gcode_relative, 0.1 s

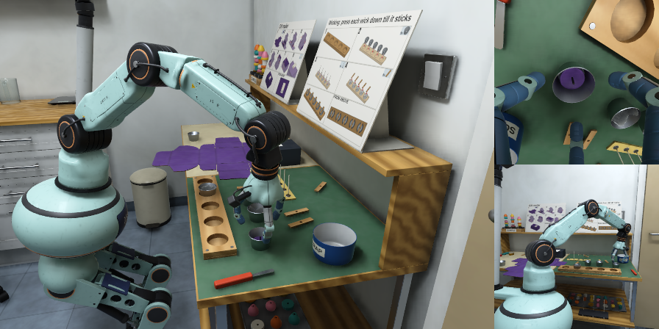R 425 -395 65, 0 17 -98, 1 98 17, 82, tips 0 -49 147, 42 25 146, -43 25 147. Base. Camera 249 -1063 503, 19 91 -38, 98 -21 -1

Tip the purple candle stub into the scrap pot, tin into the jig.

G91 G1 X-0.7 Y-0.1 Z-8.3 A0.0 B0.0 C0.0 S60.8
M100 (thumb) 0.0 2.5 0.0
M100 (index) -1.8 -1.0 0.0
M100 (middle) 1.8 -1.1 0.0
